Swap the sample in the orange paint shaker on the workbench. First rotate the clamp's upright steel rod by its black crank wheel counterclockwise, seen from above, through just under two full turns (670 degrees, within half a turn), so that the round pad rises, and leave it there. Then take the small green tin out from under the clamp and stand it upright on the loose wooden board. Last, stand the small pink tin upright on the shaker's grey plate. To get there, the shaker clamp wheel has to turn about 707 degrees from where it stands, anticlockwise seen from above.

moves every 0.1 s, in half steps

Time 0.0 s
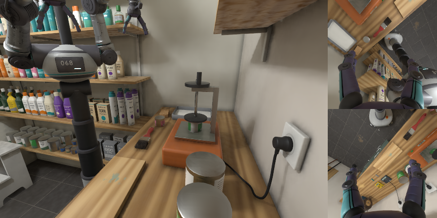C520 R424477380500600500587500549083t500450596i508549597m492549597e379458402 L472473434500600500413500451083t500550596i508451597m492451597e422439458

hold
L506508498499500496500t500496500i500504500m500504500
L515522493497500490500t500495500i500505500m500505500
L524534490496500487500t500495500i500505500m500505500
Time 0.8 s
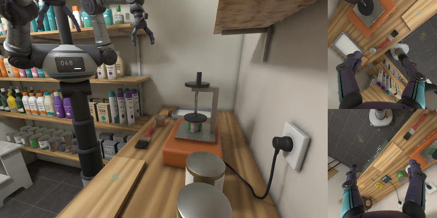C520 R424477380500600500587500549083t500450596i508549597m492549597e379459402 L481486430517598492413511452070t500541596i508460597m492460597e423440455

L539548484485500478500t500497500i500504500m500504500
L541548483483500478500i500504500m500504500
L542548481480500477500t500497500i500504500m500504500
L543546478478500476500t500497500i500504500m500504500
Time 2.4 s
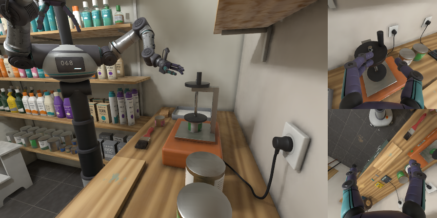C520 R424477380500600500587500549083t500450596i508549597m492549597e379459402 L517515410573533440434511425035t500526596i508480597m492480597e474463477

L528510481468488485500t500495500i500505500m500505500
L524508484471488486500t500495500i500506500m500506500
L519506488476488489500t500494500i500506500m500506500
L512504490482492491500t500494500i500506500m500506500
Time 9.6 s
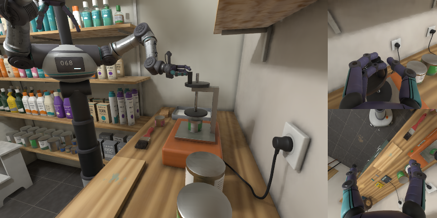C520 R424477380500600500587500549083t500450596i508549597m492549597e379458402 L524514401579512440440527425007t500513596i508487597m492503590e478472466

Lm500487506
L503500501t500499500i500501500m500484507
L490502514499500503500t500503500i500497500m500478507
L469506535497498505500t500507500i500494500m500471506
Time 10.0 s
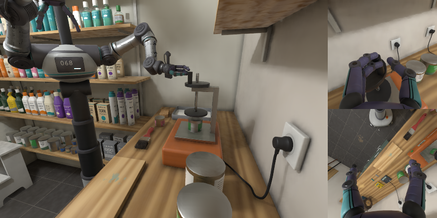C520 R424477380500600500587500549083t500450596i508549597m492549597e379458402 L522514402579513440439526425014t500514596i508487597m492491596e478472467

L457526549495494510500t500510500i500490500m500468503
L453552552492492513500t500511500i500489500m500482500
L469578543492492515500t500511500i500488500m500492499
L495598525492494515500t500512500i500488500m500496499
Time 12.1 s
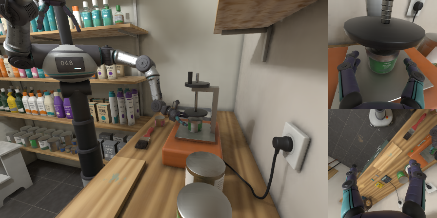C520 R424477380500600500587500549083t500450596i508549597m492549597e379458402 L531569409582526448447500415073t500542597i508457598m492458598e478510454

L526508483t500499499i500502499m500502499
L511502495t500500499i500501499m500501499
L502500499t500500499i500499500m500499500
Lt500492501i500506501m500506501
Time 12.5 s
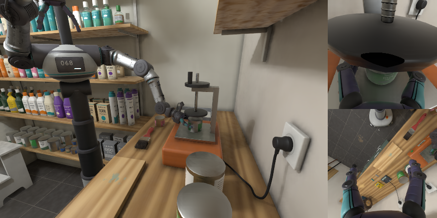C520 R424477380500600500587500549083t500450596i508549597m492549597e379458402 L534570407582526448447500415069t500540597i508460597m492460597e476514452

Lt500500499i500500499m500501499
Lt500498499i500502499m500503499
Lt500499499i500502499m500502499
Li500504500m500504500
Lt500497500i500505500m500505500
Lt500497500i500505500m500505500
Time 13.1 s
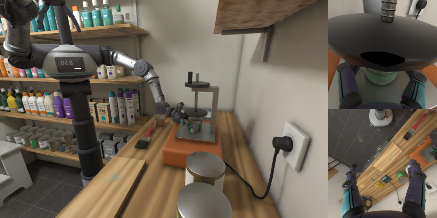C520 R424477380500600500587500549083t500450596i508549597m492549597e379458402 L534570407582526449447500415059t500535596i508465597m492466597e476514452

Li500504500m500501500
Lt500501500i500501500m500501500
Lt500493500i500506500m500507500
Lt500485500i500512500m500513500
Lt500480498i500515499m500516499
hold
Lt500479497i500516498m500517498
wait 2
L496498501
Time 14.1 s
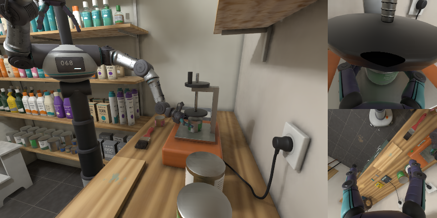C520 R424477380500600500587500549083t500450596i508549597m492549597e379458402 L534570407582526449447500415055t500534596i508468597m492468597e476514452

L481490512
L460480527
L435480541
L417486549
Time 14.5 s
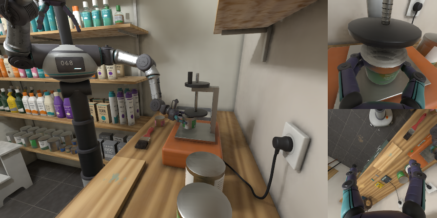C520 R424477380500600500587500549083t500450596i508549597m492549597e379458402 L526567412582526449447500415055t500534596i508468597m492468597e480507457

L406494542
L401498525
L405502492500510500500
L410508461500520500500
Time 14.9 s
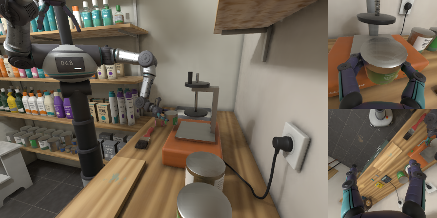C520 R424477380500600500587500549083t500450596i508549597m492549597e379458402 L506567417580526446444500417055t500534596i508468597m492468597e481504458

L420512437499522498500
L429514426500520500500
L433514420498520501500
L435514420500520500500
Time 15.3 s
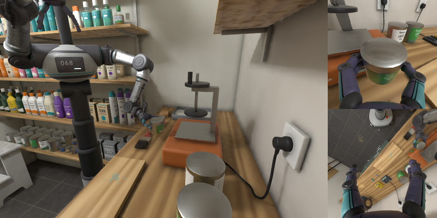C520 R424477380500600500587500549083t500450596i508549597m492549597e379458402 L490570402571526435432500426055t500534596i508468597m492468597e475508447

L433516420500520500500
L433516420500520500500
L433514420500518500500
L433514420500518500500
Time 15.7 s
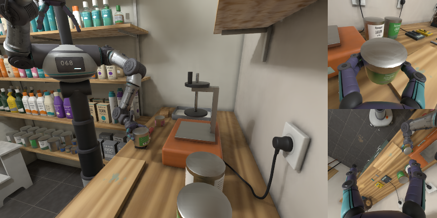C520 R424477380500600500587500549083t500450596i508549597m492549597e379458402 L478573386562526426424500436055t500534596i508468597m492468597e466513437

L435516420500520500500
L438520423500518500500
L447530439500514500500
L462542458500512500500
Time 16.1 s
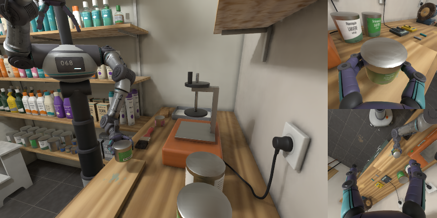C520 R424477380500600500587500549083t500450596i508549597m492549597e379458402 L463579368551526418415500447055t500534596i508468597m492468597e454521430

L480548477
L494546494
L500536500
L501522502
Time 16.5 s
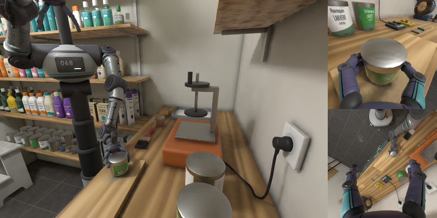C520 R424477380500600500587500549083t500450596i508549597m492549597e379458402 L460588365549526417414500450055t500534596i508468597m492468597e444531432

L499510503
hold
hold
L500500500
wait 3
Lt500483498i500514499m500514499
Lt500493500i500506500m500506500
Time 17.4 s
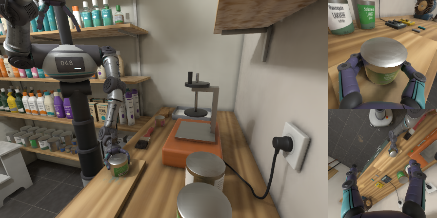C520 R424477380500600500587500549083t500450596i508549597m492549597e379458402 L460589365549526417414500449057t500535596i508467597m492467597e443532432

Lt500501500i500499500m500499500
hold
Li500499500m500499500
Lt500501500i500499500
Lt500502500i500498500m500498500
Lt500505500i500495500m500495500
Lt500503500i500496500m500496500
Li500498500
L499498503t500499500m500500501
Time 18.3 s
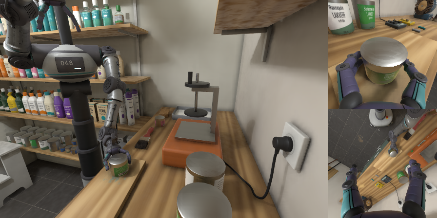C520 R424477380500600500587500549083t500450596i508549597m492549597e379458402 L460589365549526417414500449066t500539596i508462597m492462597e443533432

L490486516t500502500i500497500m500497500
L482472535t500506500i500494500m500494500
L472458557t500507500i500493500m500493500
L466448573m500495500
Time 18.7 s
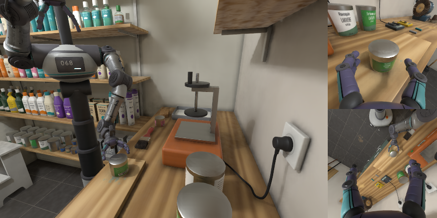C520 R424477380500600500587500549083t500450596i508549597m492549597e379458402 L456583374549526417414500449078t500545596i508456597m492456597e451525431

L477454589501486502500i500498500
L495472598501468504500
L511488601501454504500
L521498602501448502500
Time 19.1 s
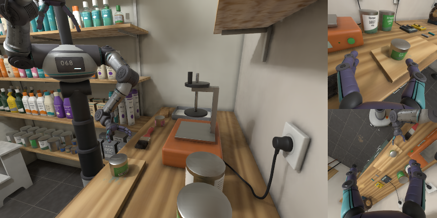C520 R424477380500600500587500549083t500450596i508549597m492549597e379458402 L456577395568528432429499429081t500546596i508455597m492454597e459521434

L528504602501446502500
L530504602501446502500
L528506602501448504500e501500502
L530504602501448504500e485478471
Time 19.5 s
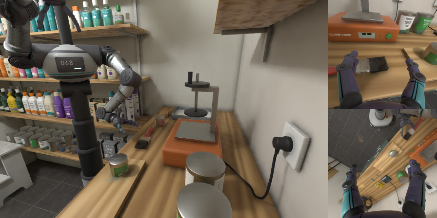C520 R424477380500600500587500549083t500450596i508549597m492549597e379458402 L462579418588530462461498408081t500546596i508455597m492454597e461524439

L531500599501446502500e490478474
L532500601501444502500e508490500
L532502603501446502500e519494513
L534504603501446504500e519492515
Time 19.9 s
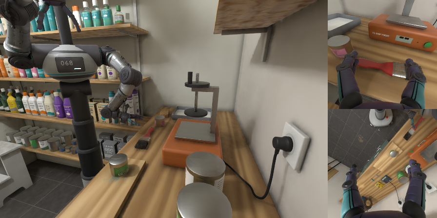C520 R424477380500600500587500549083t500450596i508549597m492549597e379459402 L469579440595532499500499400081t500546596i508455597m492454597e462521437

L531510599501446504500e519492513
L530514597501448504500e514494512
L526516584501454502500e511496509
L520516563501464502500e509498508
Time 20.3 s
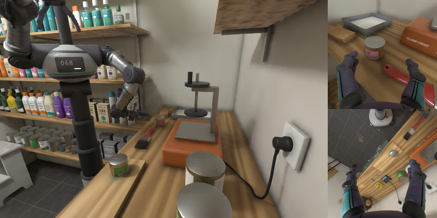C520 R424477380500600500587500549083t500450596i508549597m492549597e379458402 L475582460588534533535500406081t500546596i508455597m492454597e465520440

L512510538501478502500e504500505
hold
L501500502
hold
hold
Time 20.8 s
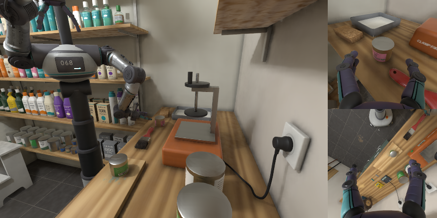C520 R424477380500600500587500549083t500450596i508549597m492549597e379458402 L476583463586534538541500409081t500546596i508455597m492454597e466520440

L515510508
L537522518t500499500i500501500
L552532526t500497500i500503500m500503500
L557536528t500495501i500504501m500503501
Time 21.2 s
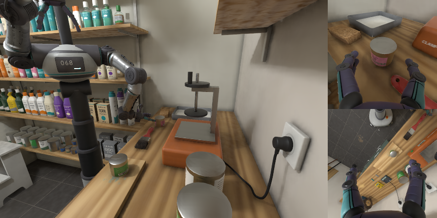C520 R424477380500600500587500549083t500450596i508549597m492549597e379458402 L483587466586534538541500409078t500545596i508456597m492455597e467522444

L555534527t500499500i500501500m500499500
L547528523t500498500i500502500m500502500
L532518515t500497500i500503500m500503500
hold
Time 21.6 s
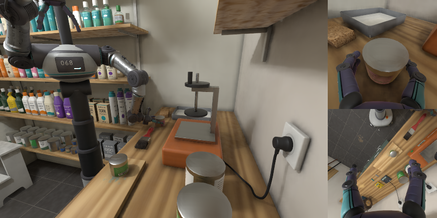C520 R424477380500600500587500549083t500450596i508549597m492549597e379458402 L493593471586534538541500409072t500542596i508459597m492458597e468525448

Lt500499500i500501500m500500499
L498500501t500492501i500506501m500505501
Lt500501500i500501500m500500499
Lt500498500i500503500m500503500
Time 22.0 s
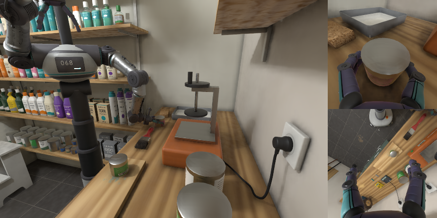C520 R424477380500600500587500549083t500450596i508549597m492549597e379458402 L493594471586534538541500409064t500537597i508463598m492461597e468525448

Lt500504499i500502499m500503499
Li500503499m500504499
Li500503500m500504500
Li500505500m500505500
Li500505500m500506500
Li500505500
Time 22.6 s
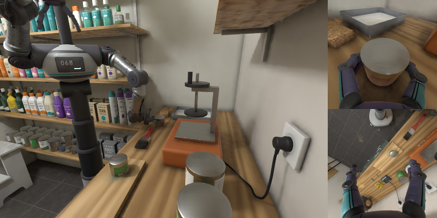C520 R424477380500600500587500549083t500450596i508549597m492549597e379458402 L493594471586534538541500409062t500541596i508468597m492468597e468525448

Li500499500m500505500
Li500498500m500505500
Lm500502500
Lt500489501i500506500m500505500
Lt500481500i500513499m500511499
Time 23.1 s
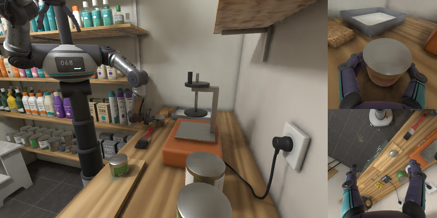C520 R424477380500600500587500549083t500450596i508549597m492549597e379458402 L493594471586534538541500409061t500542596i508468597m492471597e468525448

Lt500476499i500517498m500516498
Lt500479499m500518497
Lt500479498i500517497m500520496
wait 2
L501472497500512500500
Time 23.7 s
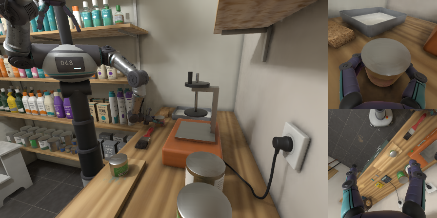C520 R424477380500600500587500549083t500450596i508549597m492549597e379458402 L493594471586534538541500409055t500537596i508471597m492471596e468525448

L504444492500524500500
L506430486499532498500
L508428479499536498500
L512436465500536500500
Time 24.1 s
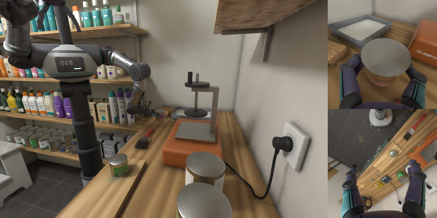C520 R424477380500600500587500549083t500450596i508549597m492549597e379458402 L494580468592534519520500402055t500537596i508471597m492471596e472515446

L515448453500536500500
L519462440500538500500
L522472428500538500500
L522480422500538500500
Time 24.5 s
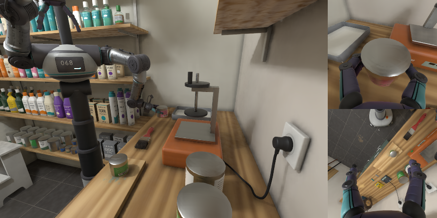C520 R424477380500600500587500549083t500450596i508549597m492549597e379458402 L499572455594535493492500400055t500537596i508471597m492471596e472505441

L523482419499538498500
L525484419499538498500e481476472
L527484418500538500500e482478476
L530486422500538500500
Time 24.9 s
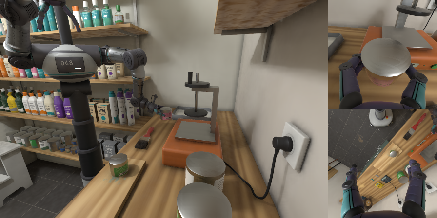C520 R424477380500600500587500549083t500450596i508549597m492549597e379458402 L504568437588534467465500406055t500537596i508471597m492471596e468500436

L536488426500536500500
L545490429500526500500
L553494433500514500500
L561498441500506500500
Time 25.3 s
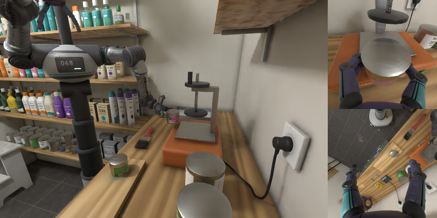C520 R424477380500600500587500549083t500450596i508549597m492549597e379459402 L513567421580534451447500415055t500537596i508471597m492471596e468498436

L567500448
L571502453
L568504456
L553506467
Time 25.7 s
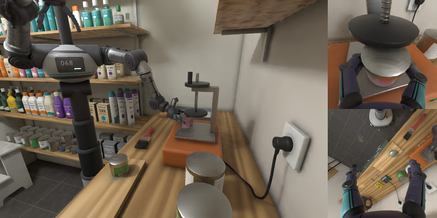C520 R424477380500600500587500549083t500450596i508549597m492549597e379459402 L528567410579534450447500415055t500537596i508471597m492471596e469503438

L535508479
L519512488
L509512495
L504508499
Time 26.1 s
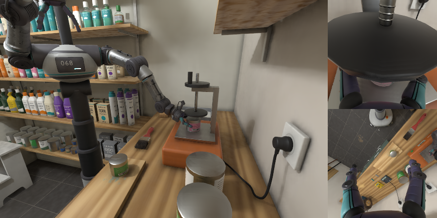C520 R424477380500600500587500549083t500450596i508549597m492549597e379459402 L534570407580534450447500415055t500537596i508471597m492471596e469510440

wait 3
Lt500484500i500512499m500515498
Lt500495501i500504500m500505500
Lt500501500i500499500m500499500
hold
Li500499500m500499500
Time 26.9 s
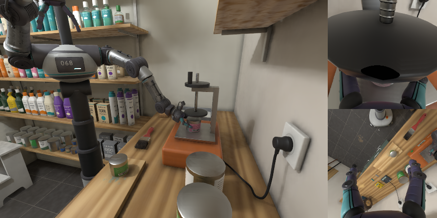C520 R424477380500600500587500549083t500450596i508549597m492549597e379459402 L534570407580534450447500415059t500539595i508469597m492469596e469510440

Lt500501500
Lt500503500i500497500m500497500
Lt500505500i500493500m500493500
Lt500502500
Lt500499500
